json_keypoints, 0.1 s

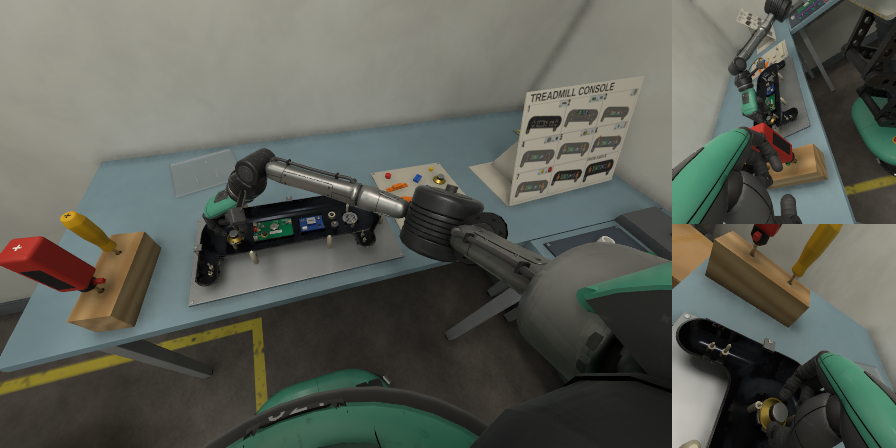R 515 127 30, 0 0 -100, 27 96 0, 15, tips 15 26 124, 15 68 125, 6 44 70, -10 40 61, -22 39 55. L 342 460 222, -1 0 -100, -26 97 0, 16, tips 17 -25 107, 17 -68 108, 6 -43 74, -10 -41 66, -21 -39 59. Base. Head -15 47. Camera 117 -20 515, 59 -18 -79, -25 -97 2
{"right": {"points": [515.5, 127.2, 149.9, 510.5, 109.9, 30.0, 520.1, 143.5, 29.8], "thumb": [15.0, 25.8, 123.9], "index": [15.4, 67.8, 125.3], "middle": [6.2, 43.6, 69.6], "ring": [-9.7, 40.2, 60.9], "little": [-21.6, 39.1, 55.2]}, "left": {"points": [342.7, 460.1, 342.5, 337.2, 477.0, 222.5, 346.4, 442.6, 222.5], "thumb": [17.1, -25.2, 106.8], "index": [17.1, -68.4, 107.6], "middle": [6.2, -43.3, 73.7], "ring": [-9.7, -40.6, 66.3], "little": [-20.9, -38.7, 59.4]}, "base": [0.0, 0.0, 0.000], "head": [-0.258, 0.815]}

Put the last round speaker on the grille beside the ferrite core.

{"right": {"points": [516.6, 127.0, 157.5, 511.6, 109.7, 37.6, 521.2, 143.5, 37.5], "thumb": [15.1, 26.2, 123.9], "index": [15.4, 68.3, 125.3], "middle": [6.2, 43.6, 71.6], "ring": [-10.3, 40.9, 63.4], "little": [-21.5, 39.1, 58.2]}, "left": {"points": [342.6, 459.9, 342.6, 337.2, 476.7, 222.6, 346.3, 442.6, 222.6], "thumb": [17.1, -25.3, 106.8], "index": [16.7, -68.4, 107.5], "middle": [6.2, -43.3, 73.9], "ring": [-9.8, -40.7, 66.4], "little": [-20.6, -38.6, 59.3]}}
